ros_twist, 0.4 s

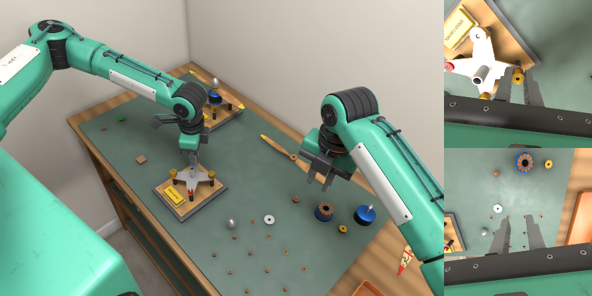R 563 -238 215, -1 0 -100, -2 -100 0, 25. L 524 103 89, 0 0 -100, 86 50 0, 18. Base. Camera 109 -305 769, 54 40 -74, 61 -79 1

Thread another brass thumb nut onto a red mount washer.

right_twist: {linear: {x: 0.000, y: 0.000, z: 0.000}, angular: {x: 0.00, y: 0.00, z: 0.00}}
right_gripper: {position: 0.025}
left_twist: {linear: {x: 0.005, y: 0.000, z: 0.000}, angular: {x: 0.00, y: 0.00, z: -2.08}}
left_gripper: {position: 0.000}
cmd_vel: {linear: {x: 0.000, y: 0.000}, angular: {z: 0.000}}
